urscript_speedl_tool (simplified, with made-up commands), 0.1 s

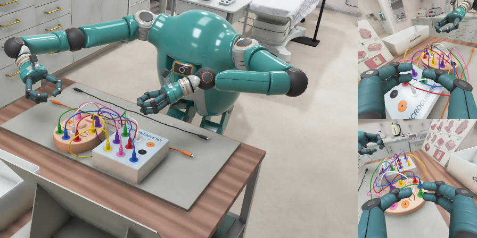R -347 751 1273, 64 41 -65, -72 6 -69, 17, tips 0 -18 129, 12 16 131, -12 17 131. L -64 731 1226, -89 35 -29, -23 20 95, 17, tips 0 18 130, 12 -17 130, -12 -17 130. Base. Camera 912, 5 53 85, 100 -9 0

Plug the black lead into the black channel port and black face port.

right: speedl(in_tool([-0.017, -0.121, -0.103, -0.02, -0.60, -0.12]), a=5)
right: rq_move(219)
right: set_thumb([0.000, 0.000, 0.000])
right: set_index([0.000, 0.000, 0.000])
right: set_middle([0.000, 0.000, 0.000])
left: speedl(in_tool([-0.019, 0.020, -0.135, -0.15, -0.59, -0.11]), a=5)
left: rq_move(220)
left: set_thumb([0.000, 0.000, 0.000])
left: set_index([0.000, 0.000, 0.000])
left: set_middle([0.000, 0.000, 0.000])
set_base([0.000, 0.000, 0.00])
